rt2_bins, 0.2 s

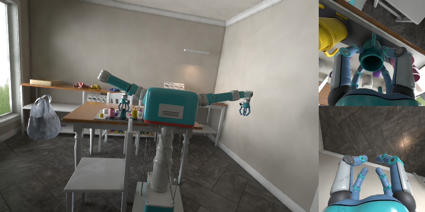R 306 -802 193, -1 1 -100, 95 -32 -1, 31, tips 0 -22 123, 22 0 123, 0 22 123, -22 0 123. L 278 437 99, 0 1 -100, -99 15 0, 53, tips 0 33 123, 33 0 122, 0 -33 122, -33 0 123. Base. Camera -1401 133 509, 98 -3 -19, -1 -99 12

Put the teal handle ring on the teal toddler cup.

0 128 128 128 128 128 128 192 128 128 128 128 128 128 128 128 128 128 128 128 128 128 128 128 128 128 141 128 148 135 155 128 139 128 101 139 100 128 140 128 128 128
